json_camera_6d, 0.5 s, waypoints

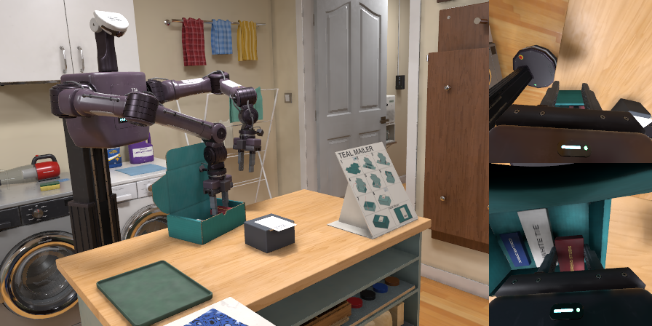R -88 170 1510, 7 97 22, 60 -22 77, 49. L 6 22 1652, -4 99 9, 74 9 -67, 44. Base. Camera 1366, -5 -98 -20
{"right": {"position": [-0.088, 0.170, 1.510], "rotation": [-0.796, -0.080, 0.601, 0.602, -0.221, 0.768], "gripper": 0.049}, "left": {"position": [0.006, 0.022, 1.652], "rotation": [0.671, -0.043, 0.740, 0.740, 0.093, -0.666], "gripper": 0.044}, "base": [0.000, 0.000, 0.000]}

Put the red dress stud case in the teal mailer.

{"right": {"position": [-0.085, 0.209, 1.515], "rotation": [-0.811, -0.073, 0.581, 0.583, -0.193, 0.789], "gripper": 0.036}, "left": {"position": [0.006, 0.022, 1.652], "rotation": [0.671, -0.043, 0.740, 0.740, 0.093, -0.666], "gripper": 0.044}, "base": [0.000, 0.000, 0.000]}
